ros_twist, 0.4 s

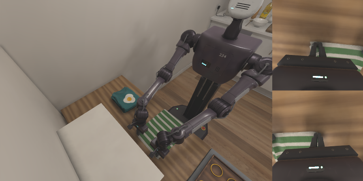R 681 -104 821, 19 4 -98, 0 -100 -4, 2. L 689 77 818, 16 0 -99, -1 -100 0, 8. Base. Camera 931 190 1725, -42 -51 -75, -75 66 -3

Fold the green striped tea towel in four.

right_twist: {linear: {x: -0.029, y: 0.001, z: 0.043}, angular: {x: -0.02, y: -0.08, z: 0.00}}
right_gripper: {position: 0.000}
left_twist: {linear: {x: -0.032, y: 0.000, z: 0.048}, angular: {x: -0.01, y: -0.16, z: 0.00}}
left_gripper: {position: 0.006}
cmd_vel: {linear: {x: 0.000, y: 0.000}, angular: {z: 0.000}}
